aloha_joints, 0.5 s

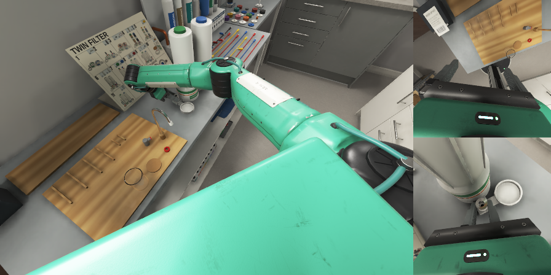R joints 78 5 -96 53 -123 107 134, 723 -142 38, 2 -65 -76, -100 -5 1, 25. L joints -10 129 34 123 133 -84 46, 402 300 384, 0 0 -100, 0 -100 0, 110. Torso joints 662. Base. Head -25 57. Camera 118 -29 580, 49 -24 -84, -43 -90 0
[-0.170, 2.253, 0.589, 2.142, 2.317, -1.473, 0.802, 1.00, 1.367, 0.091, -1.668, 0.919, -2.152, 1.873, 2.342, 0.23, 0.662, 0.000, 0.000, 0.000, -0.444, 0.989]

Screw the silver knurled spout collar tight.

[-0.169, 2.254, 0.590, 2.143, 2.318, -1.473, 0.803, 1.00, 1.355, 0.012, -1.631, 0.720, -2.114, 1.916, 2.429, 0.37, 0.662, 0.000, 0.000, 0.000, -0.443, 0.988]
